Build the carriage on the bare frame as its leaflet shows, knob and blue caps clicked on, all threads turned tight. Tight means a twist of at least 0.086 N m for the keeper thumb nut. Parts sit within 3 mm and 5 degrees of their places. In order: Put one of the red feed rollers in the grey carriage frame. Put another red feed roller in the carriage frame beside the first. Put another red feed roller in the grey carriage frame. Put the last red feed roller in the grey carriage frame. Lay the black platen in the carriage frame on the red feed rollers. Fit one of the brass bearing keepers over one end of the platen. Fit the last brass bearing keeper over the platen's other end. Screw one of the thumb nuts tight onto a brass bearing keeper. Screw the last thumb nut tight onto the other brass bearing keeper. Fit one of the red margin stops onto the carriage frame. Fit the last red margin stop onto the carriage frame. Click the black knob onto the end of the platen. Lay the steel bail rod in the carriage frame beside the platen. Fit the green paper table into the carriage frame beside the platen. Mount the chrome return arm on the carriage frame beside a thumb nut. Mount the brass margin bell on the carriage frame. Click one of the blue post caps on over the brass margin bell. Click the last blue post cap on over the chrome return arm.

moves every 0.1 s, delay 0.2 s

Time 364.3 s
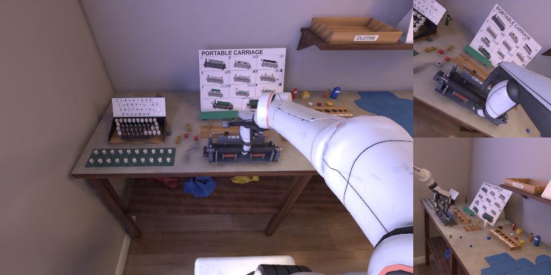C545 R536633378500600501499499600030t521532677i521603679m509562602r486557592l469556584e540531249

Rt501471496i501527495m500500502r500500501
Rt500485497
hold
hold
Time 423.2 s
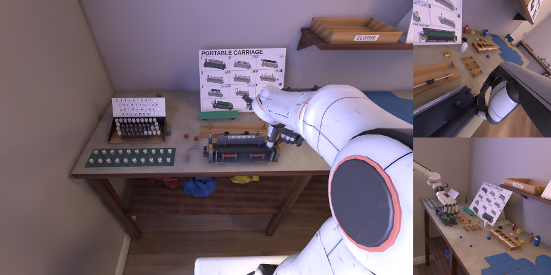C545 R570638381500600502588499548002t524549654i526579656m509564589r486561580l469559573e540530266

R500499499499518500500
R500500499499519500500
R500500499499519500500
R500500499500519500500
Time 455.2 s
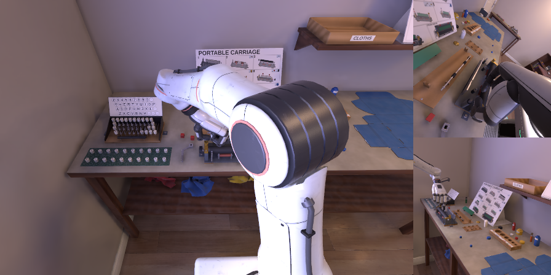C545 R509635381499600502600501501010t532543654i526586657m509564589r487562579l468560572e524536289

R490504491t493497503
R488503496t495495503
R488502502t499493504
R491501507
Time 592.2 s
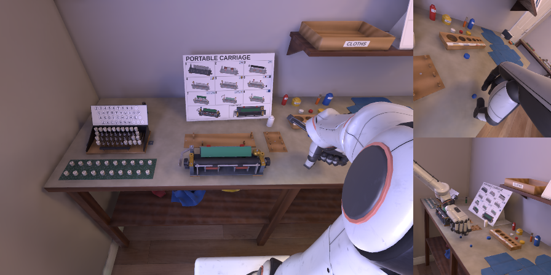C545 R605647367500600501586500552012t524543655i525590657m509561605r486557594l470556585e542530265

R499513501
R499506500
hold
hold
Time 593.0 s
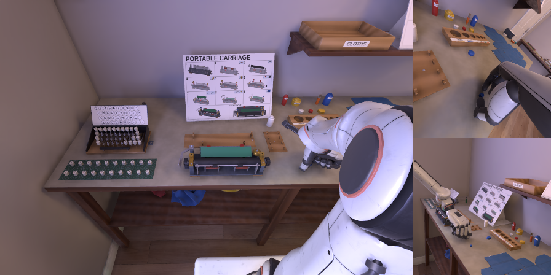C545 R604655369500600501586499551008t524545655i525589656m509561605r486557594l470556585e544531271

Rt500502500i501495500
Rt500502500
Rt500503500i500496501
Rt500503500i500496501
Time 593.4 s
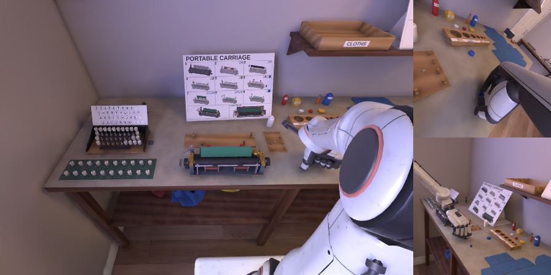C545 R604655369500600501586499551002t524549655i526583656m509561605r486557594l470556585e544531271

Rt500500499i500499500
Rt501503497i501497498m500500497r500501498l500500498
Rt501507496i501494496m500499495r500500496l501500496
Rt501509496i501493496r500500496l501501496
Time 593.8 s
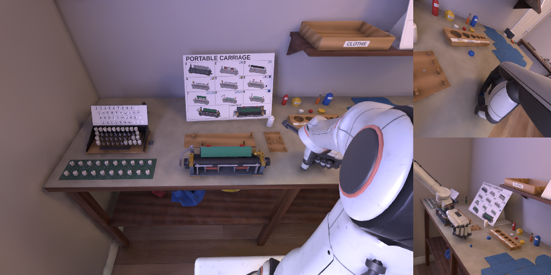C545 R604655369500600501586499551001t524549655i526582656m509561605r486557594l470556584e544531271

R500500499i501492497m500500495r500500496l501501496
Rm500500495r500500496l501501496
Rr500501496
Rm500500496r500501496l500501497
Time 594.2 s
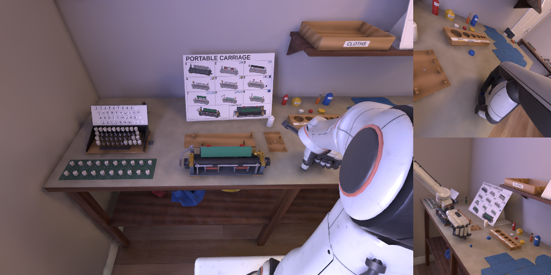C545 R604655369500600501586500552000t525551653i526581655m509561599r486557588l470557579e544531271

Rt501508497m500500496r500501496l500501497
R500499499
R500492499m500501496r499501496l500501497
R500482500
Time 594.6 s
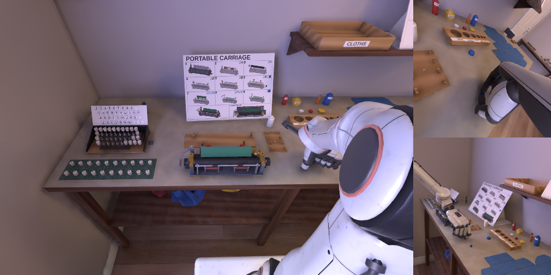C545 R604655369500600501586500552000t525551654i526580655m509561593r486558583l470558575e544531271

R500469500
R498461500m500502498r500502499l500501499
R491460501500498500500
R481464503500496500500
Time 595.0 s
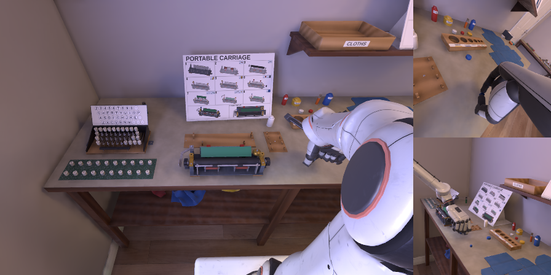C545 R604646369500600501586499551000t524551654i526581656m509562590r486559580l469559573e542530266

R467477504499494501500
R457490506499492501500
R451497506500490501500
R451499506500490501500
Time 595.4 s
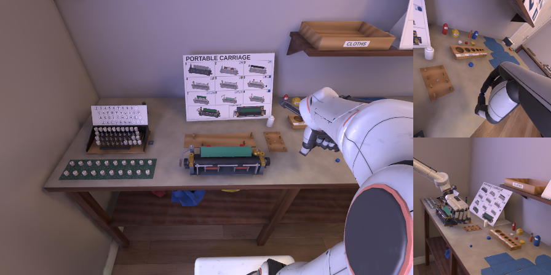C545 R593633370500600501582499557000t524551654i526581656m509564589r486560580l469560572e538530257

R450501506500490501500
R450501507500490501500
R451502506499491501500
R452503506499491502500
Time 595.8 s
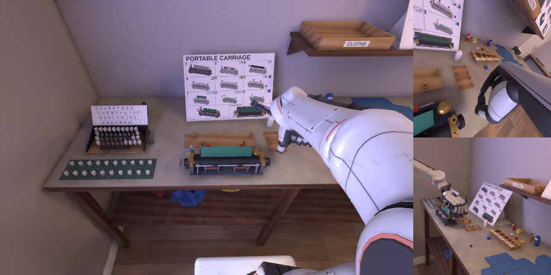C545 R572632373501600501573498568000t524551654i526581656m509564589r486560580l469560572e538531251

R462510505500492502500
R473516504500494502500
R485513502
hold
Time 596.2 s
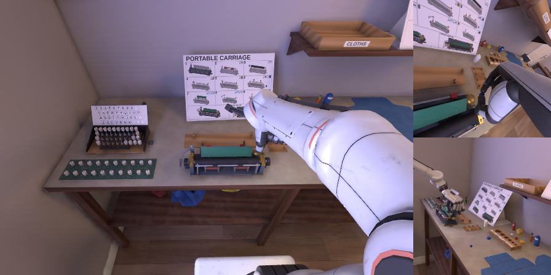C545 R554635375501600500564499577000t524551654i526581656m509564589r486560580l469560572e540531251

R500501499
hold
hold
R500504500
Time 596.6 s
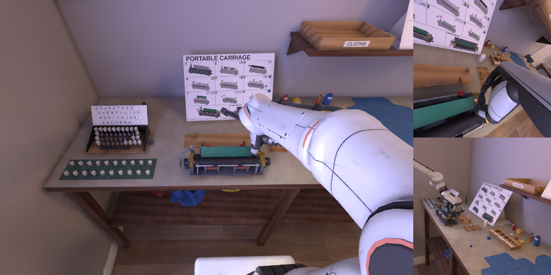C545 R551638376500600500563500578000t524551654i526581656m509564589r486560580l469560572e540530253

R500508499
R500509499
R500507500
hold
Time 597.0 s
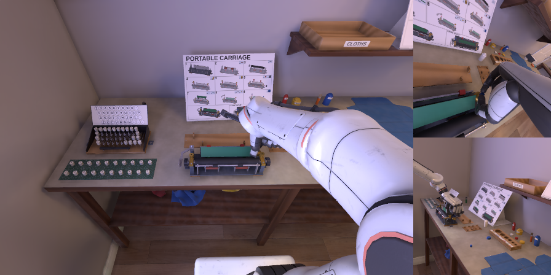C545 R551640375499600500563500578000t524551654i526581656m509564589r486560580l469560572e540530254

hold
hold
hold
R501500500t501506498i501494497
R501499500t500502499i500498499
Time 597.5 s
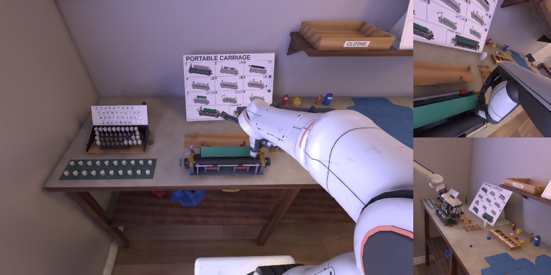C545 R551641376499600500563500578000t524551654i526580655m509564589r486560580l469560572e540530255

Rt500499500i500501500
Rt500499500
R500496500t500499500i500502500
R500493499t500498500i500502500
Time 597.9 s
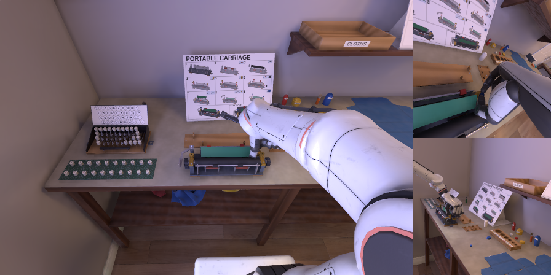C545 R551641376499600500563500578003t524549654i526582656m509564589r486560580l469560572e540530254

R500491497t500498500i499503500
R499490496
R499493497i499502500m500498507r500500504l501497504
Ri500502500m500499508r500498505l501496506
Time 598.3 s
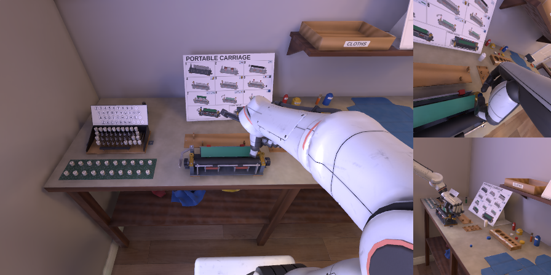C545 R551638375499600500563500578006t524547654i525584656m509564589r486560580l469560572e540530253

Ri500502501m500499508r500500507l500499506
Rm500500505r500499506l500499503
Rr500500505l501500502
Rm500500503l501500502
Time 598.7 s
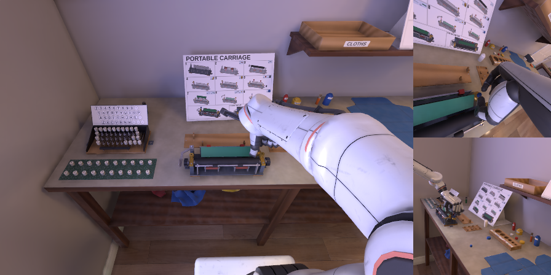C545 R550637374499600500563500578007t524547654i525587656m509562597r486559586l469557578e541530251

Rt500505501i500495500m500500507r500498505l501499506
hold
R501501500i500495500
Rt500503500i501495500
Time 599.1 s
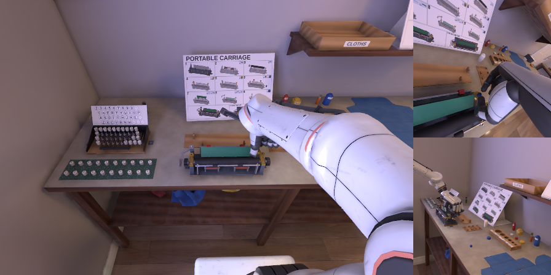C545 R550637374499600500563500578003t524549655i525585657m509562604r486557592l470556583e541530251

R500501500t500503500i501495500
R500501500t500503500i501495500
R500502499t500504500i500495500
R500503499t500504500i500496500
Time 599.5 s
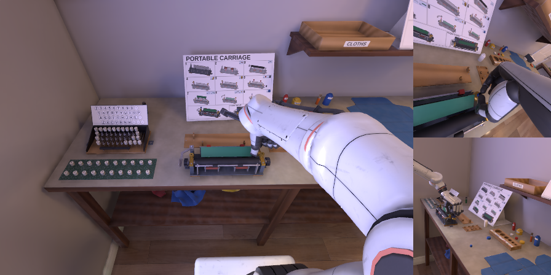C545 R550638375499600500563500578000t524554655i526578657m509562606r486557594l470555585e541530252

R500505499t500505499i500497500
R501508499t500502498i500498499m499500499l500500499
R501510499t501507496i501493497m500500496r500501497l500501497
R500512499t502512494i502489494m500499495r500500496l501501496
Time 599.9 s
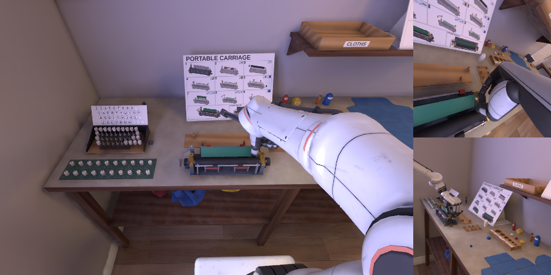C545 R550638375499600501563500578000t524557655i527574656m509562606r486557594l470555585e541530252

R500514498t502514494i502488494m500500495r500500496l501501496
R500518498m500500495r500500496l501501496
R500519498m500500496r500500496l501501497
Rt502513496i497491497m500500496r500500496l501501497
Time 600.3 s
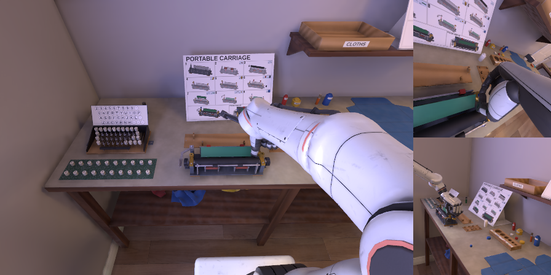C545 R550639375499600502563499578000t524558652i530572653m509562600r486557590l470556580e540530253

Rm500500496r500501496l500501497
R501518498t502499504i496503505m500500509r499500507l500498507
hold
R503514496t503491504i498515505
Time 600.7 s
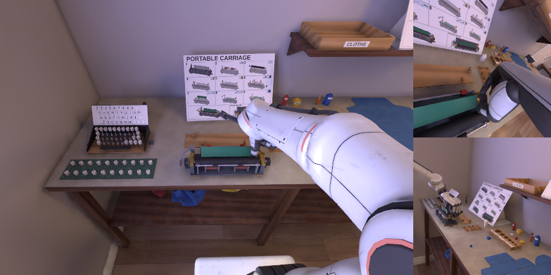C545 R550639376499600503563498578000t522557651i527572653m509562595r486557585l470558577e541530253

R502507496t502487504i496523505
R502501497498500500500i495525505
R502497498t500487504i496522505
R501494499t500496500i499505501
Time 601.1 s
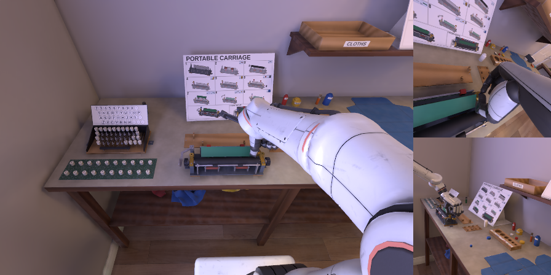C545 R550639375499600501563499578002t524550653i526584654m509562605r486557594l470555585e541530253

R500494500t500500499i501494499
R501497501i501491499
R502499503i501494499
R501500503
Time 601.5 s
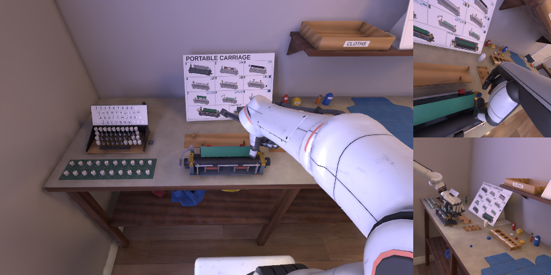C545 R550638375499600501563500578013t524543654i524594657m509562605r486557594l470555585e541530251

Ri500498500
R500503500
R501506499i500499500
R501507499
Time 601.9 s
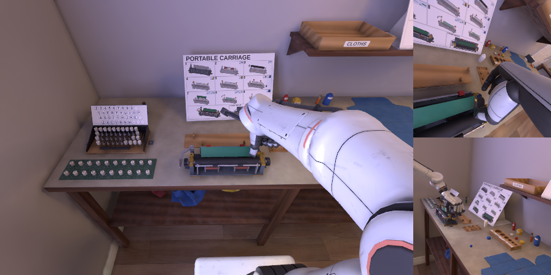C545 R551638376499600500563500578010t524544654i525589657m509562605r486557594l470555585e540530253

R500506500
R500504500
hold
hold
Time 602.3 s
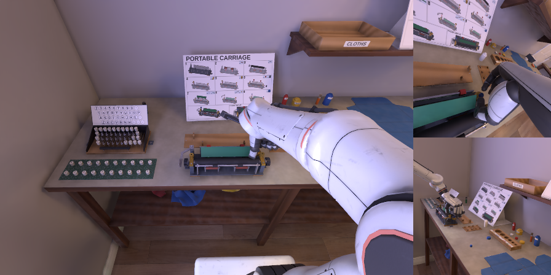C545 R551641375499600500563500578010t524544654i525589657m509562605r486557594l470555585e540530254

Rt500500501
hold
Rt500502501i500497500
Rt500505500i501495500
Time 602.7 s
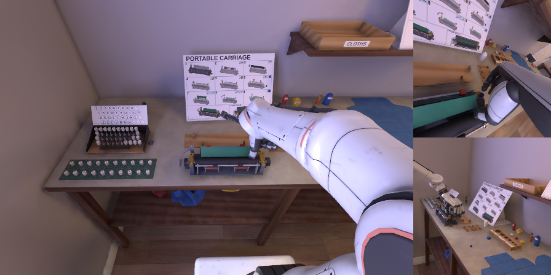C545 R551641375499600500563500578010t524544655i525589657m509562605r486557594l470555585e540530254

Ri501495500
Rt500504500i501494500
Rt500503500i500495500
Rt500498500i500495500
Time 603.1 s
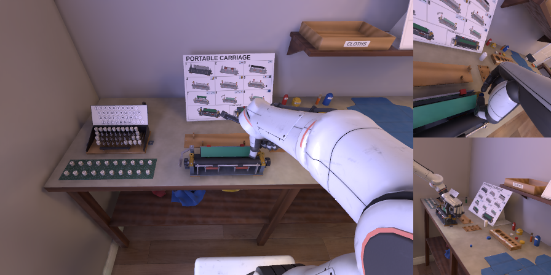C545 R551641375499600500563500578003t525548655i526584657m509562605r486557594l470555585e540530254

Rt500499499i500499499
Rt500503498i501496498m500500499r500500499l500500499
Rt500508497i501493496m500500495r500500496l501500496
Rt501510496i502491495
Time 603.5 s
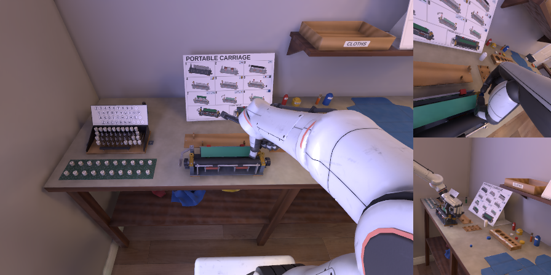C545 R551641375499600500563500578002t525548654i526581657m509562605r486557593l470555585e540530254

Rm500500495r500500496l501501496
Rt501509497i502491496m500500495r500500496l501501496
Rr500501496
Rm500500496r500501496l501501497
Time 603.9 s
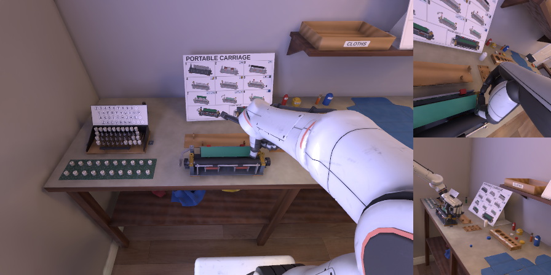C545 R551641375499600500563500578000t525550654i527580656m509562599r486557589l470556580e540530254

Rt501509496m500500496r500501496l500501497
hold
Rm500500496r500501496l500501497
hold
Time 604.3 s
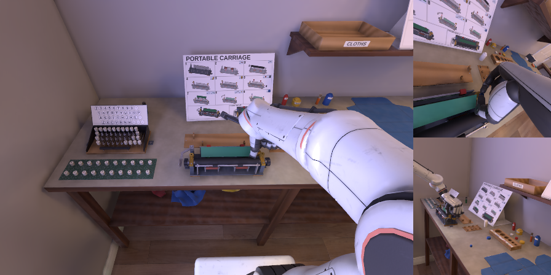C545 R551641375499600500563500578000t524550654i527580657m509562594r486557584l470557576e540530254

Rm500501497r500502498l500501498
hold
Rm500502498r499502499l500501499
R500499500
R500497500r499502499
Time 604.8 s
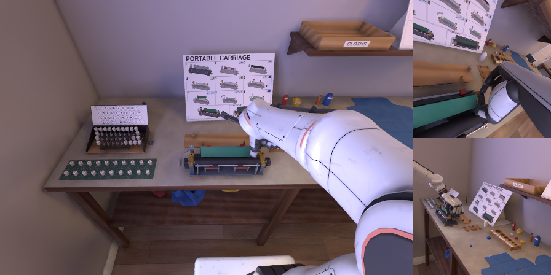C545 R551641375499600501563500578000t524550654i527580657m509563589r486559580l469559573e540530254

R500496499
R501496499
hold
R500497500t501509496i501489494
hold
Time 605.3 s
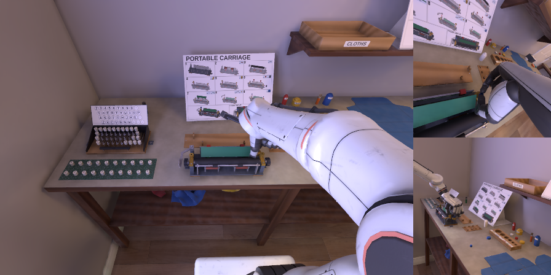C545 R551640375499600500563500578000t525551654i527580657m509564589r485561580l469559572e540530254

hold
Rt501506497i501493496
Rt500502499i500498499
Rt500499500i500501500
Rt500498500i500502500
Rt500497500i500502500
Rt500497500i500502500
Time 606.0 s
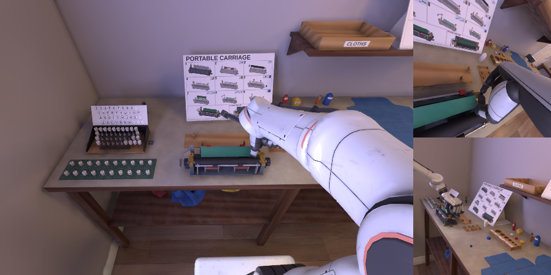C545 R551640375499600500563500578001t524550654i526581657m509564589r485561580l469559572e540530254

Rt500495500i499506499m500499503r500499502l500499502
Rt500497500m500498509r500496505l501498505
Rm500497511r500497509l502496506
Rm500499510r500500506l501498507
Rm500500503r500500504
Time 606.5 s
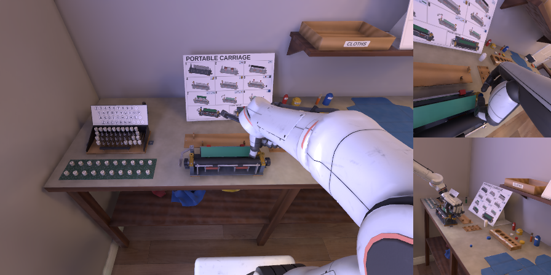C545 R551640375499600501563500578008t524545654i525587656m509562595r486558583l469558576e540530254

Rm499500503r500500503l500500505
R501498500m499500503r500500503l501500503
R501493499r500500503
R500487499m500501503r500500503l501500501
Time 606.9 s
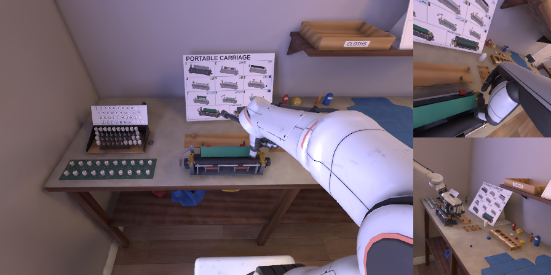C545 R551640375499600500563500578008t524545654i525588656m509561601r486558589l469556582e540530253

R500485499r500499502
R500487500
R500493500
hold
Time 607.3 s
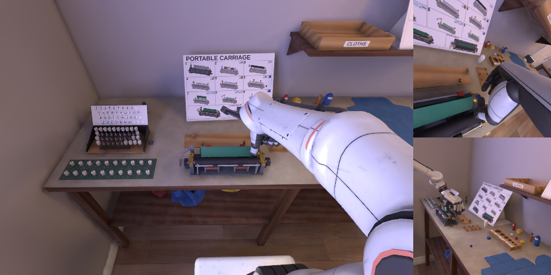C545 R551634375499600501563500578008t524545654i525588656m509562605r486557593l470556584e541531251

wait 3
R501499500
hold
R501500500
hold
hold
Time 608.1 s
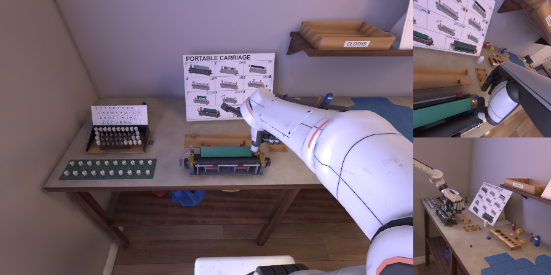C545 R551633375499600501563500578009t524545654i525588656m509562605r486557593l470556584e541531251

R504500500500502500500t500499500i500501500
R521499499500509500500t501498500i500502500
R540499497500517500500
R549500497500521500500t500498501
R552500497500522499500
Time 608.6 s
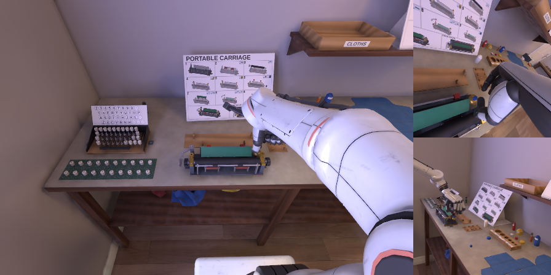C545 R555633375499600500567500574010t524544654i525589656m509562605r486557593l470556584e540530252

R551499497500522499500
R550500497500522499500
R550500497500522498500
R550500497500522498500
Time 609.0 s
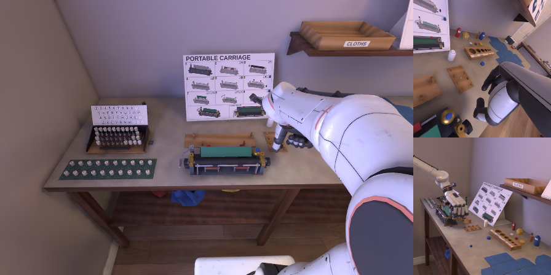C545 R576633374498600501587501549012t524542655i525590656m509562605r486557593l470556584e540530258

R551499497499522498500
R551499497499522499500
R551500497500522499500
R551500496500522498500
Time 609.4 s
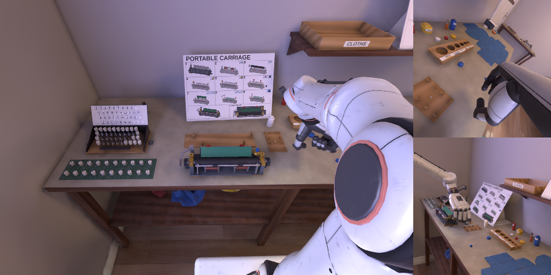C545 R601633373498600501599501514012t524542655i525590656m509562605r486557593l470556584e544531272

R549501496500522498500
R545505497500520499500
R536515498499515499500
R524524499499510498500
